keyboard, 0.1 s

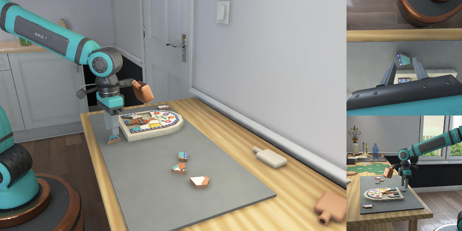R -207 371 801, 0 100 0, -58 -1 81, 45. Camera 1204, 0 38 93, 100 0 0

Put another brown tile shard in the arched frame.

> f4
